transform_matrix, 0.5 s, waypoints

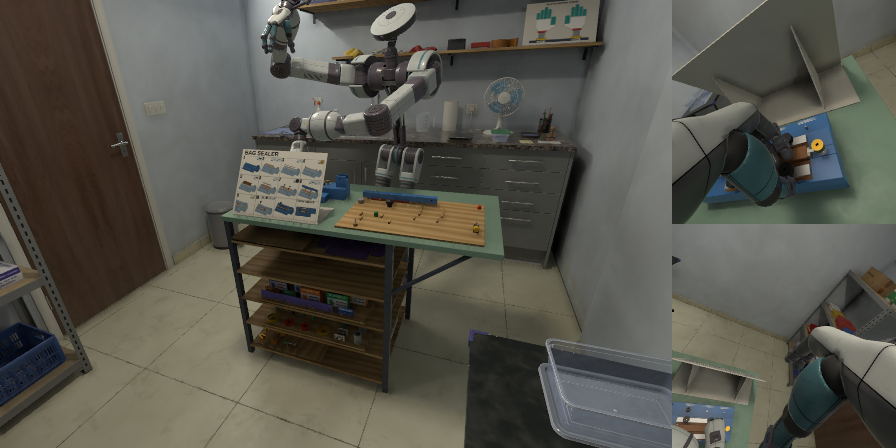R 650 -220 1495, 0 0 -100, 100 0 0, 119, tips 21 -14 152, 30 130 154, 6 130 155. L 646 -194 916, 0 0 -100, -78 -63 0, 25, tips 21 -35 153, 33 -81 155, 9 -81 155. Base. Camera 1834 1043 1395, -70 -58 -41, -63 78 -4
right matrix: -0.001 1.000 0.000 0.650 1.000 0.001 0.001 -0.220 0.001 0.000 -1.000 1.495; gripper: 0.119; thumb: 0.021 -0.014 0.152; index: 0.030 0.130 0.154; middle: 0.006 0.130 0.155
left matrix: 0.628 -0.778 -0.001 0.646 -0.778 -0.628 0.003 -0.194 -0.003 -0.001 -1.000 0.916; gripper: 0.025; thumb: 0.021 -0.035 0.153; index: 0.033 -0.081 0.155; middle: 0.009 -0.081 0.155
base: 0.000 0.000 0.000

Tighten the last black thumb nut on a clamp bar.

right matrix: -0.001 1.000 0.000 0.650 1.000 0.001 0.001 -0.221 0.001 0.000 -1.000 1.494
left matrix: 0.628 -0.778 0.000 0.646 -0.778 -0.628 0.006 -0.194 -0.005 -0.004 -1.000 0.915; gripper: 0.002; thumb: 0.021 -0.039 0.153; index: 0.034 -0.071 0.154; middle: 0.010 -0.075 0.155
